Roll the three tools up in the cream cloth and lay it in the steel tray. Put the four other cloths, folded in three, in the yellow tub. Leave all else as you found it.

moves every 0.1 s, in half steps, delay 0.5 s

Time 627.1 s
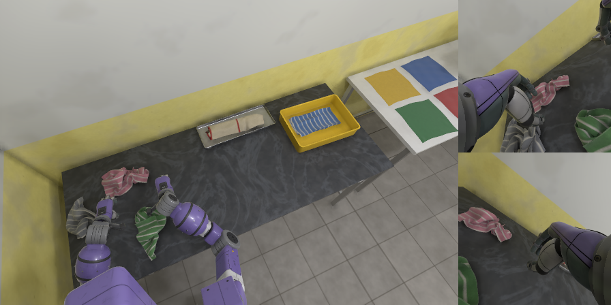C561 R415783354491597522462477590021t515531623i521566625m504567625r487567621e490771288 L365783327493597523529524407049t515485624i521421625m504421625r488421622e363775227

R447526453491486495500e475490504 L533528418492514497500
R445532451491486495500 L543532426492518499500
R446540449489486494500 L553536434490520499500
R445544451489488494500 L563536442492518499500
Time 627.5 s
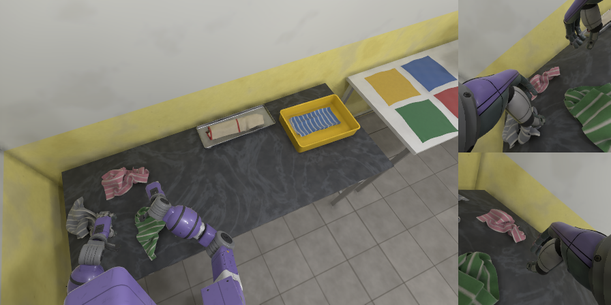C561 R405786345492599515452483586023t515528624i521567626m504566626r487567621e484771288 L367787308495598520521520404050t515486624i521421625m504421625r488420622e358778210

R450548455491490495500 L566538451492516499500
R457546459493492495500 L564534463494516500500
R464542464495492496500 L557530472494514498500
R472532471495494496500 L545524480496510499500
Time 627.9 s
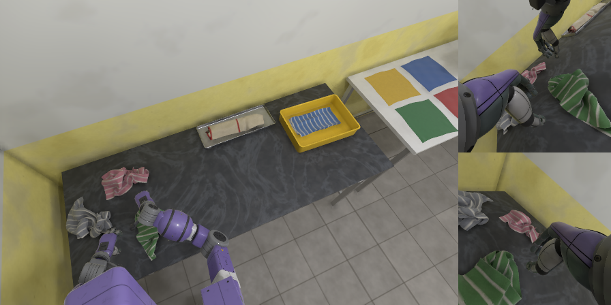C561 R393793335495600508443491581023t515528624i521567626m504566626r487567621e478770288 L376793292498599514509515401050t515486624i521421625m504421625r488420622e357779196

R481522481496496499500 L532516488496506499500
R491510490 L517508495
R497504497
hold
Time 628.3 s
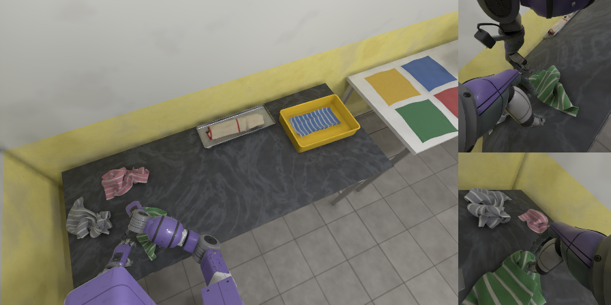C561 R384803326499600502437498578023t515528624i521567626m504566626r487567621e470771283 L390801283500599510498510401050t515486624i521421625m504421625r488420622e360781189

L500500500
hold
hold
hold
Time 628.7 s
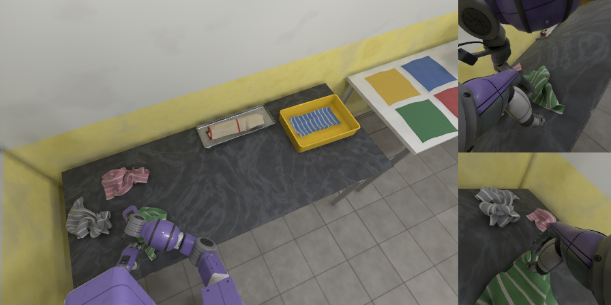C561 R381806323500600500436500577023t515528624i521567626m504566626r487567621e468771282 L394803281501600508495508400050t515486624i521421625m504421625r488420622e362782189

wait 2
R500512500499502497500 L504506495
R497526501495504496500 L505510491
R496536501493506495500e489492502 L507514487
R494540500493508495500e490484509 L509516486
R494544498494510494500e488482510 L512516485
R496542499496510494500e487484508 L510516484502502501500
R496536499495506496500e488488504 L508514488
R496524501496504499500e489490502 L505510491500500500500
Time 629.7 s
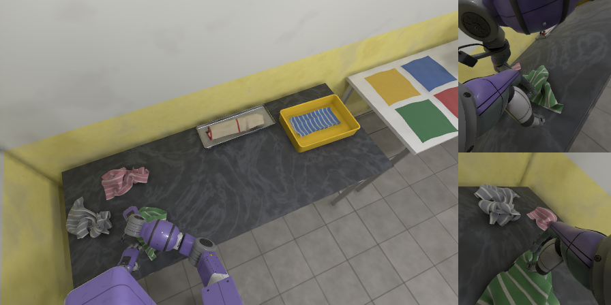C561 R381809323502600498437503578023t515528624i521567626m504566626r487567621e466771282 L394804280501600508495508400050t515486624i521421625m504421625r488420622e363782187

R497514501 L504506495
R500506500498502499500
hold
R500498500500500500500
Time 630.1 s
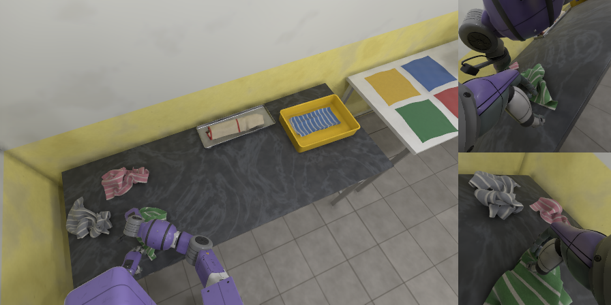C561 R380818323506600493443509582023t515528624i521567626m504566626r487567621e464767284 L397808277500600509494509401050t515486624i521421625m504421625r488420622e364782183

hold
hold
hold
R500504500t500503500i500495499m500496499r500498500
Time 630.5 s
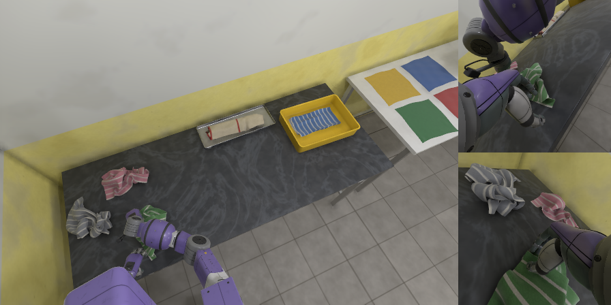C561 R380821323506599491444511582023t515528624i521567626m504566626r487567621e463767283 L397809276500600509495509401050t515486624i521421625m504421625r488420622e364782182

R500506500t500505500i500493499m500494499r500496500e502496507
Rr500496500
Rt500504500i500496500m500496500r500496500
Rt500504500i500496500m500496500r500496500
Rt500504500i500496500m500496500r500496500
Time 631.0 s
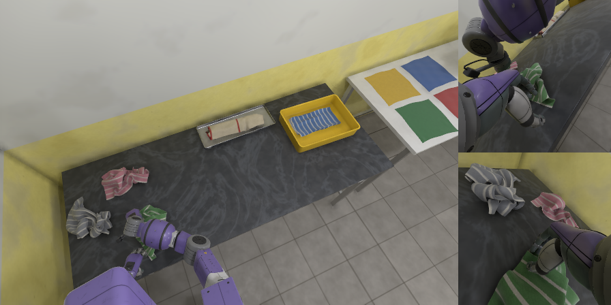C561 R380821323506599491444511582023t515528624i521566626m504566626r487566621e463767283 L397809276500600509495509401050t515486624i521421625m504421625r488420622e364782182

Rt500504500i500496500m500496500r500496500
Rt499505500i500496500m500496500r500496500
Rt499505500i500496500m500495500r500495500
R500502500t500505500i500495500m500495500r500495500
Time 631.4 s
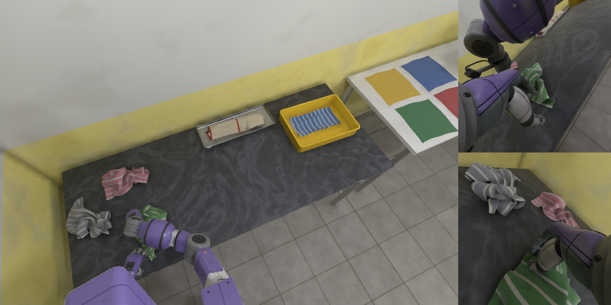C561 R380821323506599491444511582011t515533624i521559625m504559625r487562621e463766284 L397809276500600509495509401050t515486624i521421625m504421625r488420622e364782182

Rt500507500i500495500m500495500r500495500
Rt500509499i500493499m500494500r500495500
Rt501511496m500497498r500494500
Rt503527489i498484493m501492495
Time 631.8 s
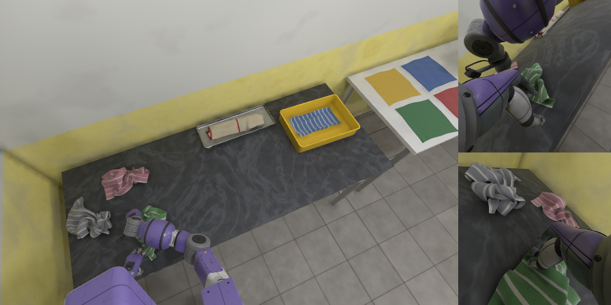C561 R380821323506599491444511582002t515538625i521555625m504555625r487557621e463766284 L397809276500600509495509401050t515486624i521421625m504421625r488420622e364782182

Rt505542481i496477489m501486493
Rt507545478i496477488m501484493
hold
Rt506543477
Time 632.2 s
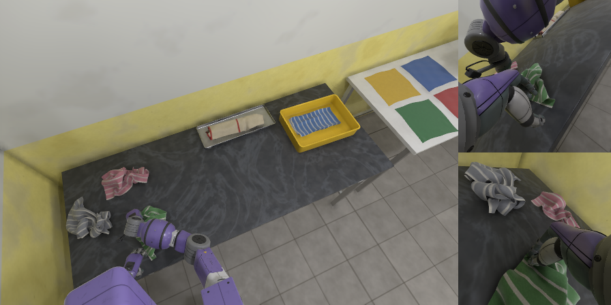C561 R380822323506599491444511582000t514538626i522552626m504551627r487550622e463766284 L397809276500600509495509401050t515486624i521421625m504421625r488420622e364782182

Rm500482490
R500498500
R502486501501500503500e509492512
R502472501502500505500e518486521
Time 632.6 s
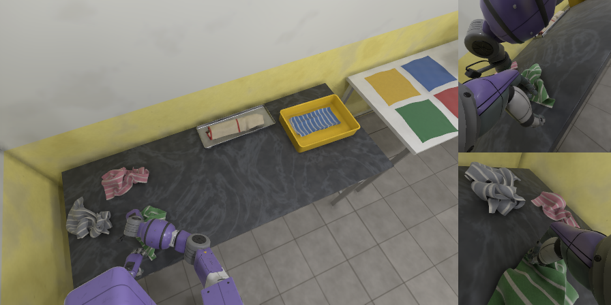C561 R380822323506599491444511582000t514541626i522546624m505553628r487547622e463766284 L397809276500600509495509401050t515486624i521421625m504421625r488420622e364782182

R506456502502500507500e525488524
R510444501501500509500
R516436502502502511500
R523434502503502514500
R537440505501500515500
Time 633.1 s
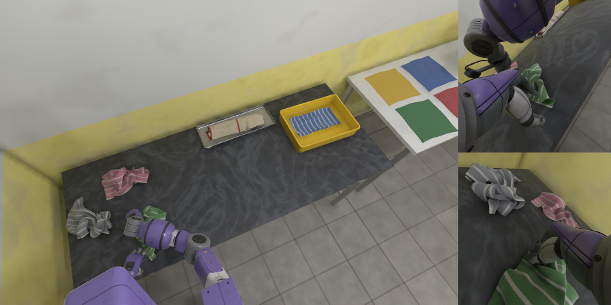C561 R380819323505600492444509582000t513542626i521547624m504553628r487547622e465765287 L397809276501600509495509401050t515486624i521421625m504421625r488420622e364782182

R547448504501500515500
R557458506499502515500
R566468506498502512500
R570476506499502510500
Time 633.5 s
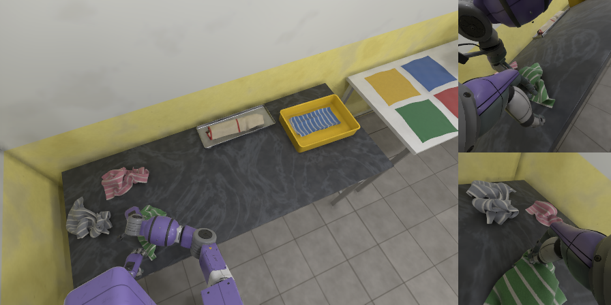C561 R382807323497600494444503583000t513542626i521546624m504553628r487547622e473765291 L397809276501600509495509401050t515486624i521421625m504421625r488420622e364782182

R571480504499502510500
R571484504497502509500
R573488505497502509500
R573492503498502512500
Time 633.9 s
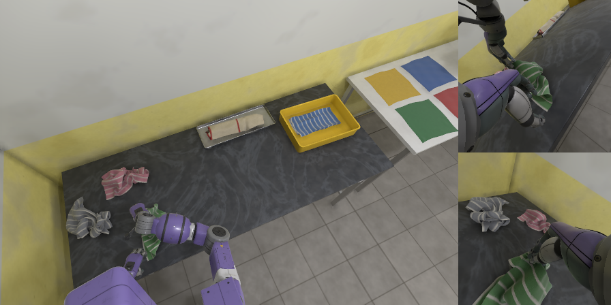C561 R393797324486599495445497583000t513542626i521546624m504553628r487547622e488767292 L397809276501600509495509401050t515486624i521421625m504421625r488420622e364782182

R574496501498502512500
R575502499499502510500
R573506498499504508500
R573512498499504508500
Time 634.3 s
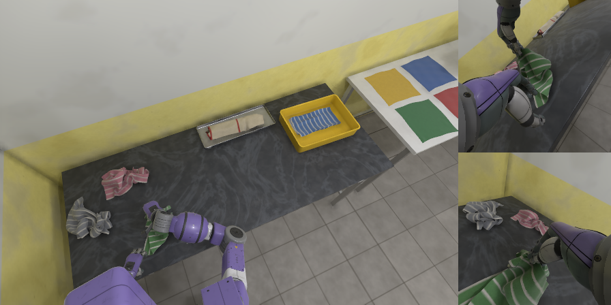C561 R408793325479598494446493584000t513542626i521546624m504553628r487547622e505768291 L397809276501600509495509401050t515486624i521421625m504421625r488420622e364782182

R572516496497504508500
R570520493497504508500
R570524493499504508500
R562524492500504506500
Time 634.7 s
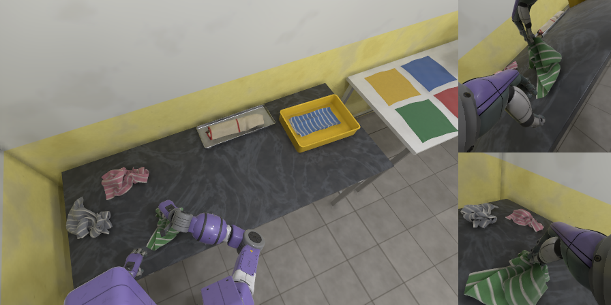C561 R423792325471595494449490585000t513542626i521546624m504553628r487547622e523767285 L397809276501600509495509401050t515486624i521421625m504421625r488420622e364782182

R551522493498504506500
R538520495
R527516497499502504500
R513508498
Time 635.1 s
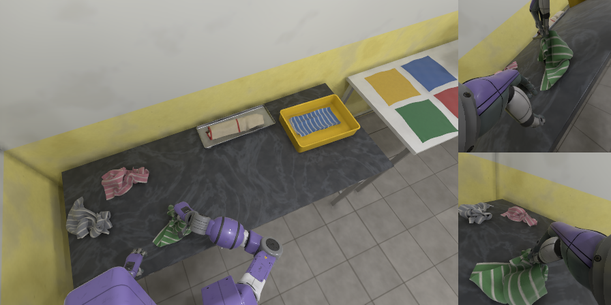C561 R438795323465593494452487587000t513542626i521546624m504553628r487547622e539763277 L397809276501600509495509401050t515486624i521421625m504421625r488420622e364782182

R504502499
hold
hold
hold
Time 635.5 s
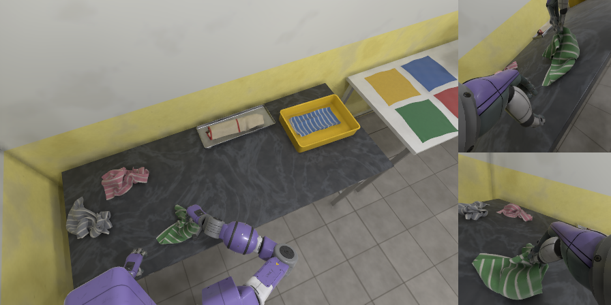C561 R448800322461592494454486588000t513542626i521546624m504553628r487547622e547760272 L397809276501600509495509401050t515486624i521421625m504421625r488420622e364782182

hold
L502500511500496500500t500501500i500499500m500499500r500499500
L506500524498492499500
L512502536498488499500
L514502545497484501500
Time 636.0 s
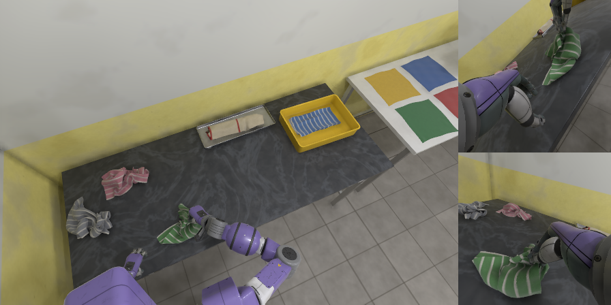C561 R449800322461592494455486588000t513542626i521546624m504553628r487547622e548759271 L397809276500600509495509401050t515486624i521421625m504421625r488420622e364782182

L515506552496482501500
L517508553496480501500
L518510551496478499500
L517510547496478499500
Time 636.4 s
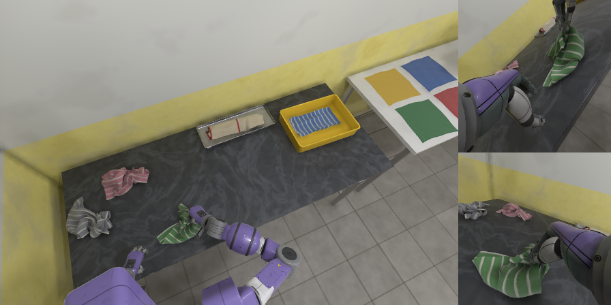C561 R449800322461592494455486588000t513542626i521546624m504553628r487547622e548759271 L399809280500600508500508400051t515486624i521420625m504420625r488419622e368785187

L515512541496480501500
L514516539496480501500
L514526537498482499500e530504536
L516536533498484499500e515498531
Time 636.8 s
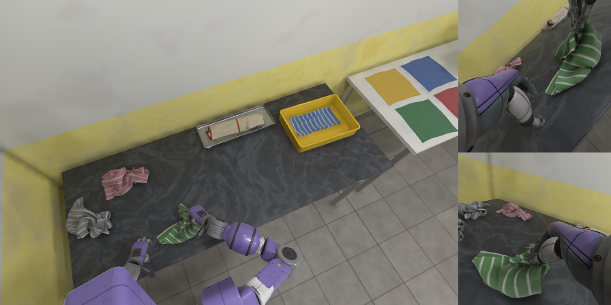C561 R449800322461592494455486588000t513542626i521546624m504553628r487547622e548759271 L402811291500600505515505401052t515486624i521420625m504420625r488419622e378791200

L510540525498488499500e498494525
L507540517498490499500e489492519
L505534510498492499500e487494512
L504524508e490496509
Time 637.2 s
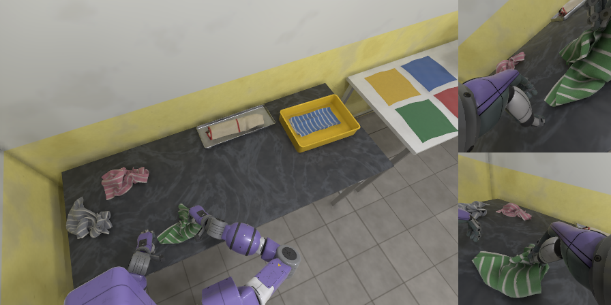C561 R449800322461592494455486588000t513542626i521546624m504553628r487547622e548759271 L405815300500600501529502404052t515486624i521420625m504420625r488419622e386792209

L502512505e494498504
hold
hold
hold
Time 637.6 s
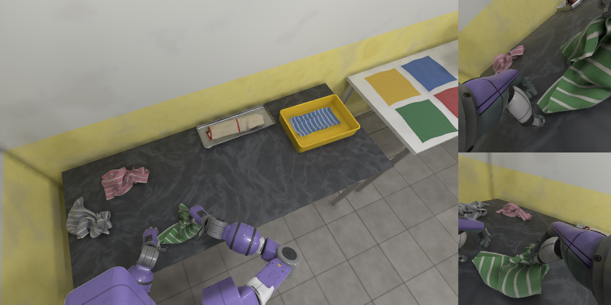C561 R449800322461592494455486588000t513542626i521546624m504553628r487547622e548759271 L407823304500600499537500407052t515486624i521420625m504420625r488419622e385791214

hold
hold
hold
hold
hold
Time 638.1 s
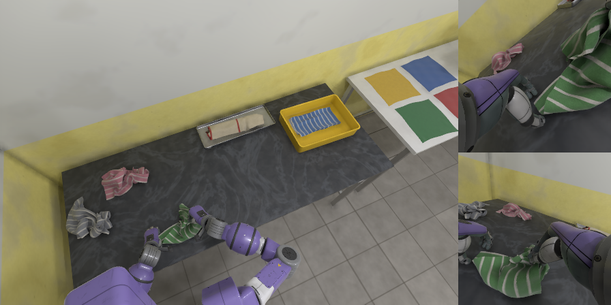C561 R449800322461592494455486588000t513542626i521546624m504553628r487547622e548759272 L408824304500600500537500407052t515486624i521420625m504420625r488419622e385790215

hold
L502506501
L506510500
L510514501
L510512501
L506510502
L503510499
L501508498
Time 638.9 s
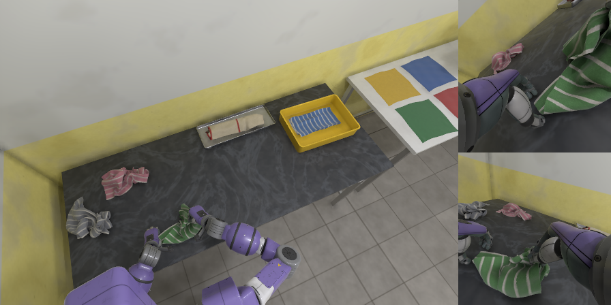C561 R449800322461592494455486588000t513542626i521546624m504553628r487547622e548759272 L408825305500600500537500407052t515486624i521420625m504420625r488419622e385791215

hold
L501506498t501500500
hold
Li501499500
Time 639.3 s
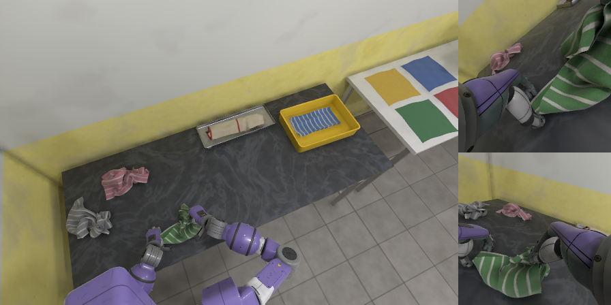C561 R449800322461592494455486588000t513542626i521546624m504553628r487547622e548759271 L409827305500600500537500407052t514487624i521420625m504420625r488419622e386791215

hold
Lt501497500i500502500m500502500r500503500
Lt501495500i500505500m500505500r500505500
Lr500505500
Li500505500m500505500r500505500
Lt500496500i500505500m500504500r500505500
Lt500496500m500504500r500506500
L501504498t500496500i500505500m500504500r500506500
Lt500495500i500505500m500504500r500506500
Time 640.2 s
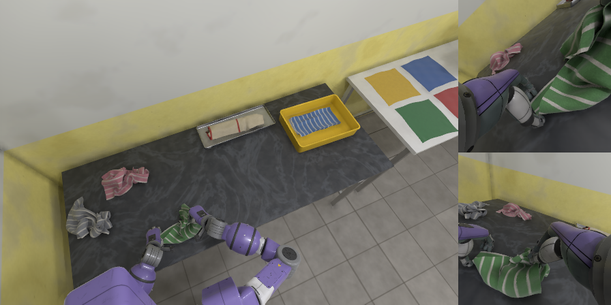C561 R449800322461592494455486588000t513542626i521546624m504553628r487547622e548759272 L409827305500600500537500407047t515485624i521422625m504424625r488424622e386791215

L501506498t500495500i500505500m500504500r500506500
Lt500496500i500506500m500504500r500506500
Lt500495500i500506500m500504500r500506500
Lt500495500i500506500m500504500r500506500
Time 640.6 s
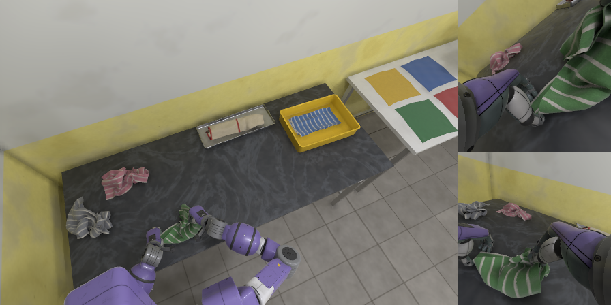C561 R449800322461592494455486588000t513542626i521546624m504553628r487547622e548759272 L409826305500600500537500407041t515482624i521424625m504429625r488431622e386791215

Lt500495500i500507499m500504500r500506500
Lt500495500i500508499m500504500r500506500
Lt500495500i500507499m500504500r500506500
Lt500495500i500505500m500504500r500506500
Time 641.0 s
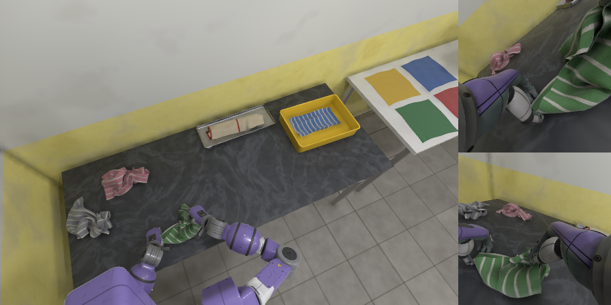C561 R449800322461592494455486588000t513542626i521546624m504553628r487547622e548759272 L410826305500600500537500407032t515477624i521427626m504434625r488438622e386791215

Lt500495500i500504500m500505500r500506499
L498504499t500494500i500504500m500505500r500505499
Lt500493499i500505500m500505500
Lt500491499m500505500
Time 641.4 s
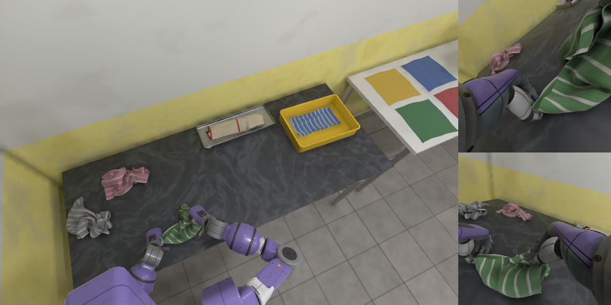C561 R449800322461592494455486588000t513542626i521546624m504553628r487547622e548759271 L410826305500600500537500407021t515472625i521435625m504439625r488446622e386791215

Lt500491499i500505500m500505500
Li500505500m500505500
Lt500493500i500505500m500505500
L497506501t500492500i500506500m500505500
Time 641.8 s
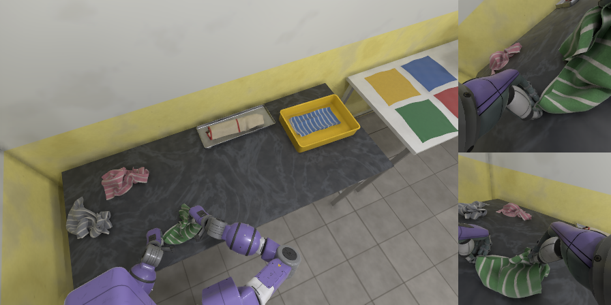C561 R449800322461592494455486588000t513542626i521546624m504553628r487547622e548759272 L410826305500600499537499407013t515470625i521439625m504445625r488452621e386791215

Lt500491499i500506499
Lt501489498i500508498
L496506499t501486496m500504498
Lt503472489i498515494m501507496
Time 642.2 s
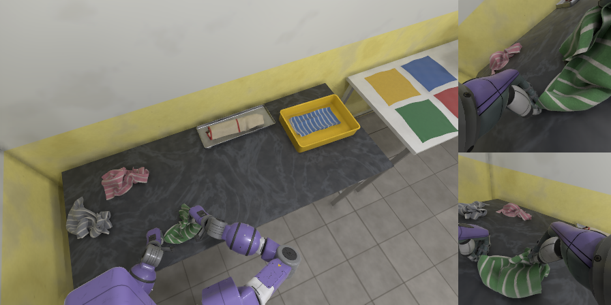C561 R449800322461592494455486588000t513542626i521546624m504553628r487547622e548759272 L410826305500600500537500407002t515465625i521444626m504450626r488453621e386791215

Lt506461480i497523489m501510493
Lt507461478i497524488m501510494
hold
hold
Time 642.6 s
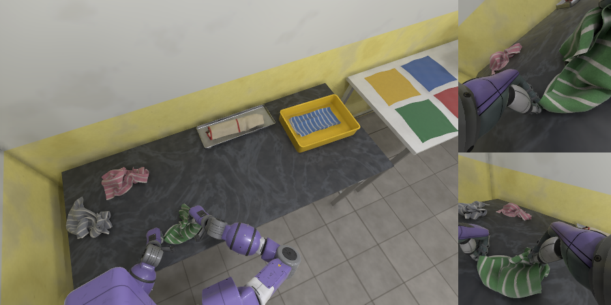C561 R449800322461592494455486588000t513542626i521546624m504553628r487547622e548759272 L410826305500600500537500407000t514462626i522446627m504453626r488453621e386791215

hold
hold
L501506498
hold
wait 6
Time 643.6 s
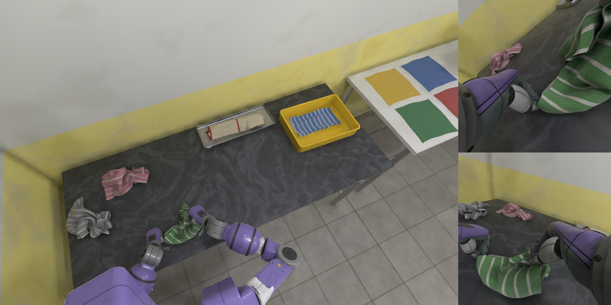C561 R449800322461592494455486588000t513542626i521546624m504553628r487547622e548759272 L410826305500600500537500407000t514456624i521448626m504455625r488453621e386791215

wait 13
R501494504 L496490499500498500500
R503484510503500499500 L494472500504498501500
R505474515505500498500 L492448504505500504500
R507466517 L490432505507500505500
R505460521504502499500 L490422509508500503500
R504456525507502498500 L490418511509500503500
R503454527509500499500 L491418514510502501500e486486527
R503450529508500501500 L489416517513504500500e483484530
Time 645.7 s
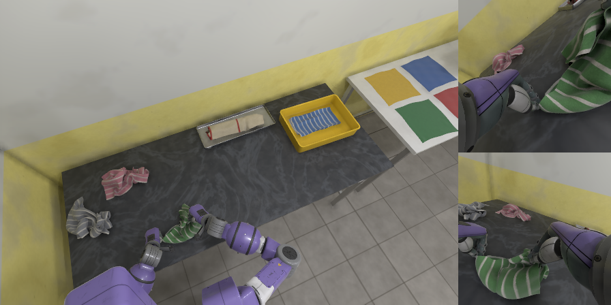C561 R450798323461592496455485588000t513542626i521546624m504553628r487547622e548758273 L409821305499600502538502407000t514456624i522447626m504455625r488453621e385791215

R502448530510502501500 L489418519515504499500e485484531
R501448532510502501500 L489418524515504499500
R499446533512500502500 L488418528515506499500
R499446533509500503500 L487420529515506499500e476472536
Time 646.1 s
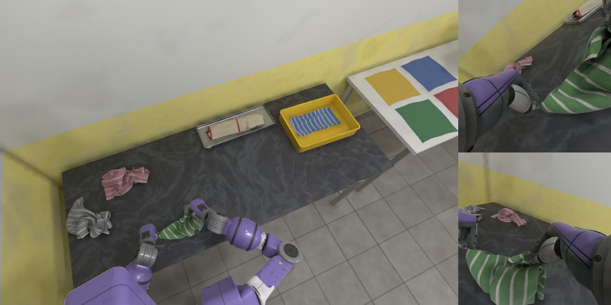C561 R451788329462593501455481587000t513542626i521546624m504553628r487547622e548755275 L406803308497600509537510408000t514456624i522447626m504455625r488453621e384789220

R499446533509502503500 L487424531513506498500e465464538
R498446535512502502500 L483426534513506498500e467464539
R495446538512502502500 L483428536516504497500e478468537
R495444538510500501500 L484428539516504497500
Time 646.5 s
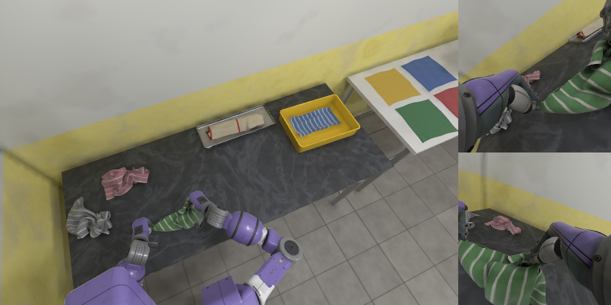C561 R451777336461592508456474586000t513542626i521546624m504553628r487547622e548752279 L404785313498598520534520408000t514456624i522447626m504455625r488453621e381785227

R494440540510500501500 L483426543515504499500
R494442540510502501500 L483432543513506498500
R493446538510502501500 L483438543513504498500
R495452532508500503500 L485446537513504498500
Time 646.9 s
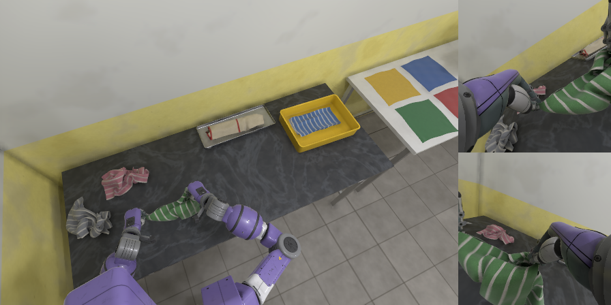C561 R450765344460590515457467584000t513542626i521546624m504553628r487547622e545750282 L401769321501595531531529409000t514456624i522447626m504455625r488453621e375778235

R496464524506500502500e488486517 L490462528
R498474518 L493472521506502500500e483478511
R499488510504502501500 L496486511e482486502
R499496502502500501500
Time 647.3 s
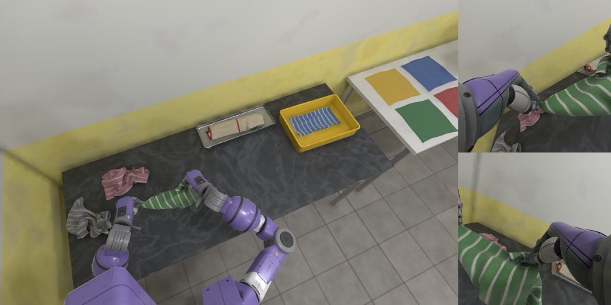C561 R449753352459589522458460582000t513542626i521546624m504553628r487547622e541747288 L397754331503592540528538412000t514456624i522447626m504455625r488453621e373771243

hold
L501500498
R500500500
hold
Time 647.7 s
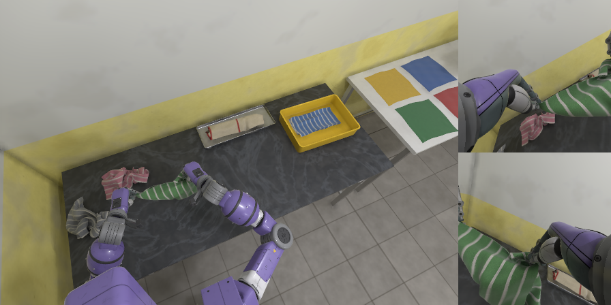C561 R448747357459588525459458581000t513542626i521546624m504553628r487547622e539745291 L396748335504590544527542413000t514456624i522447626m504455625r488453621e371766246

hold
hold
hold
hold
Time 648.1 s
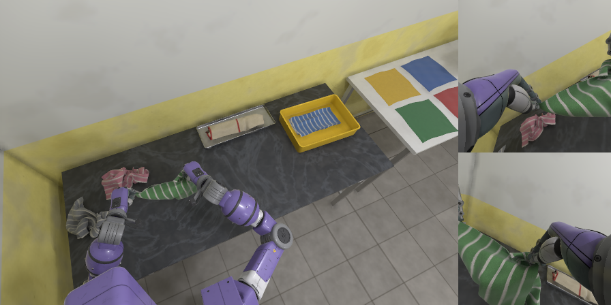C561 R448747356458588525459458581000t513542626i521546624m504553628r487547622e539745290 L396748335504590544527542413000t514456624i522447626m504455625r488453621e371767246

hold
hold
hold
hold
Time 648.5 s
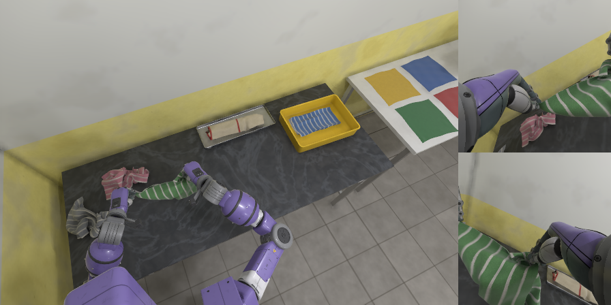C561 R448747356458588525459458581000t513542626i521546624m504553628r487547622e539745290 L396748335504590544527542413000t514456624i522447626m504455625r488453621e371767246

hold
Rt506537482i498485492m500487492r500504501
Rt504511495i500507502m499505498r499516502
Rt503481500i501530503m501522499r499530501
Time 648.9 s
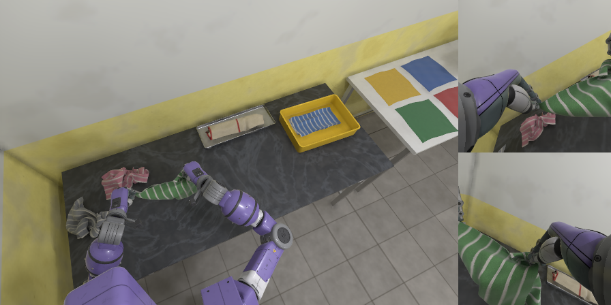C561 R448747356458588525459458581000t513542626i521546624m504553628r487547622e539745290 L396748335504590544527542413000t514456624i522447626m504455625r488453621e371767246

Rt504468500i501533502m501530500r500532499
Rt503463499i499527498m502523498r501520498
Rt500480499i499515498m501512499r501510499
Rt499494499i500506499m501504499
Ri500502500m500501500 Lt506465480
hold
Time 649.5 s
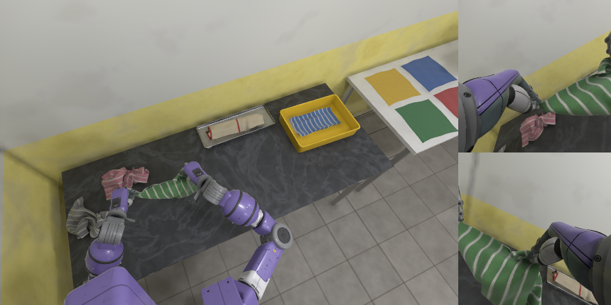C561 R448747356458587525459458581015t514536625i522564627m503567627r486569623e539745290 L396748335504590544527542413000t514456624i522447626m504455625r488453621e371767246

hold
hold
hold
hold
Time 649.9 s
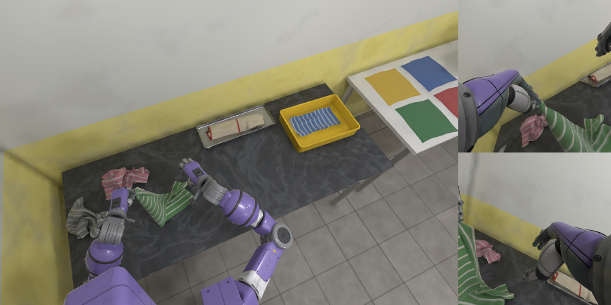C561 R448747356458587525459457581061t515509624i521584625m504585625r487585622e539745290 L396748335504590544527542413000t514455624i521447626m504455625r488453621e371767246

hold
hold
hold
hold
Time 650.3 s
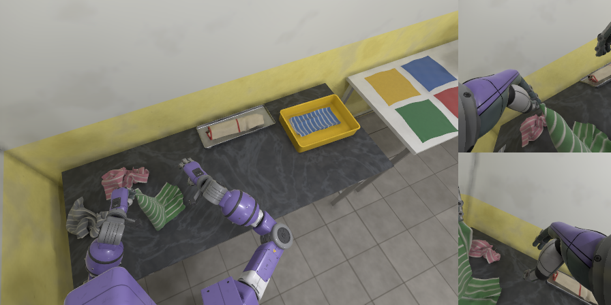C561 R448747356458587525459458581060t515509624i521584625m504584625r487585622e539745290 L396748335504590544527542413000t514455624i521447626m504455625r488453621e371767246

hold
hold
hold
hold
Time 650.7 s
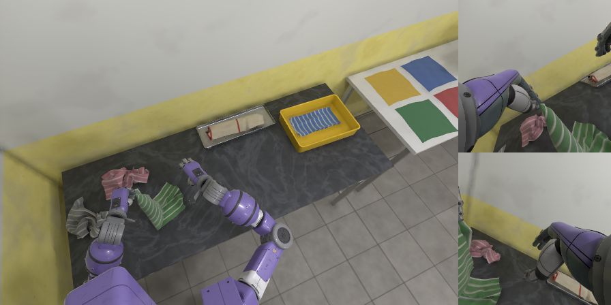C561 R448747356458587525459458581060t515509624i521584625m504584625r487585622e539745290 L396748335504590544527542413000t514455624i521447626m504455625r488453621e371767246

hold
hold
hold
R502502501 L499486502502500501500
